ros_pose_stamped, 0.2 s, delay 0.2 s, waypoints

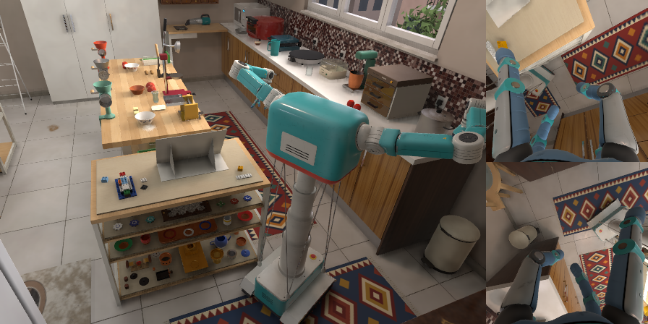R 360 -515 453, 1 0 -100, -7 100 0, 18, tips 0 -15 123, 95 0 110, 0 16 123, -96 0 108. L 330 607 298, -15 -2 -99, 14 99 -4, 42, tips 0 28 123, 91 0 113, 0 -28 123, -94 0 110. Base. Camera -1232 -651 1202, 61 55 -56, 69 -72 4
right_pose: {position: {x: 0.3602, y: -0.5149, z: 0.4535}, orientation: {x: -0.035, y: 0.999, z: -0.001, w: 0.004}}
right_gripper: {position: 0.0184}
right_thumb: {thumb_x: 0.0000, thumb_y: -0.0155, thumb_z: 0.1234}
right_index: {index_x: 0.0948, index_y: 0.0000, index_z: 0.1099}
right_middle: {middle_x: 0.0000, middle_y: 0.0163, middle_z: 0.1233}
right_ring: {ring_x: -0.0960, ring_y: 0.0000, ring_z: 0.1083}
left_pose: {position: {x: 0.3297, y: 0.6075, z: 0.2981}, orientation: {x: -0.072, y: -0.995, z: 0.016, w: 0.072}}
left_gripper: {position: 0.0418}
left_thumb: {thumb_x: 0.0000, thumb_y: 0.0275, thumb_z: 0.1232}
left_index: {index_x: 0.0906, index_y: 0.0000, index_z: 0.1133}
left_middle: {middle_x: 0.0000, middle_y: -0.0277, middle_z: 0.1232}
left_ring: {ring_x: -0.0942, ring_y: 0.0000, ring_z: 0.1104}
base: {forward: 0.0000, left: 0.0000, turn_left: 0.000}

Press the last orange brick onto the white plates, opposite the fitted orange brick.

right_pose: {position: {x: 0.3620, y: -0.5148, z: 0.4535}, orientation: {x: -0.036, y: 0.999, z: 0.000, w: 0.005}}
right_gripper: {position: 0.0198}
right_thumb: {thumb_x: 0.0000, thumb_y: -0.0161, thumb_z: 0.1228}
right_index: {index_x: 0.0971, index_y: 0.0000, index_z: 0.1076}
right_middle: {middle_x: 0.0000, middle_y: 0.0157, middle_z: 0.1227}
right_ring: {ring_x: -0.0958, ring_y: 0.0000, ring_z: 0.1086}
left_pose: {position: {x: 0.3301, y: 0.6074, z: 0.2981}, orientation: {x: -0.075, y: -0.994, z: 0.015, w: 0.076}}
left_gripper: {position: 0.0414}
left_thumb: {thumb_x: 0.0000, thumb_y: 0.0266, thumb_z: 0.1226}
left_index: {index_x: 0.0941, index_y: 0.0000, index_z: 0.1101}
left_middle: {middle_x: 0.0000, middle_y: -0.0278, middle_z: 0.1231}
left_ring: {ring_x: -0.0967, ring_y: 0.0000, ring_z: 0.1080}
base: {forward: 0.1007, left: -0.0016, turn_left: 0.253}
